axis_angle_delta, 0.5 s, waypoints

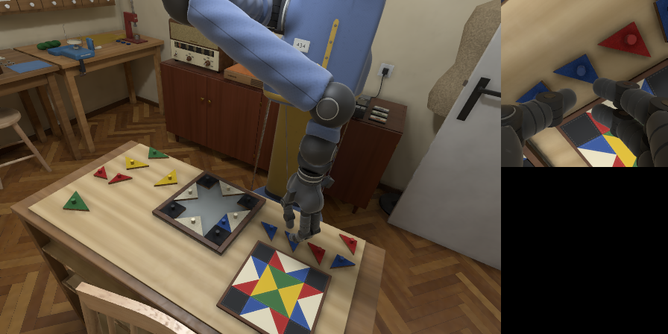R 748 146 86, 0 0 -100, 67 74 -1, 16, tips 0 -20 177, 15 18 178, -15 19 178. Base. Camera 1279 177 663, -76 -25 -60, -38 92 9

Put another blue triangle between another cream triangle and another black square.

position: -1.2 13.9 -1.6; rotation: 0.11 -0.13 -0.99 1.7; gripper: 1.7; thumb: 0.0 0.0 0.0; index: 0.0 0.0 0.0; middle: 0.0 0.0 0.0
